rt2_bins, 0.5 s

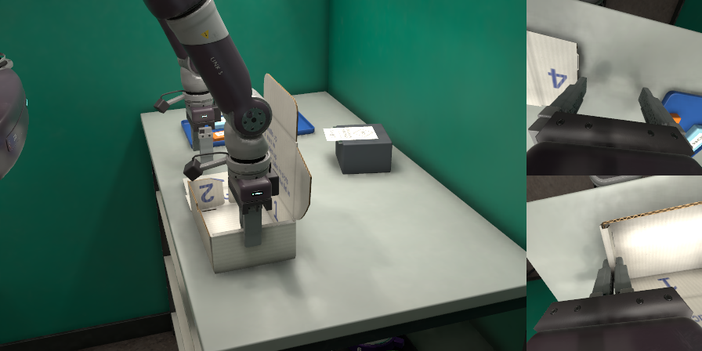R 480 -110 61, 0 4 -100, -2 100 4, 10. L 472 324 36, -1 0 -100, -2 100 0, 94. Base. Camera 291 -958 585, 22 88 -43, 96 -26 -4

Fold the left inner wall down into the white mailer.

0 128 129 128 125 129 128 255 128 115 122 128 128 128 0 128 128 128
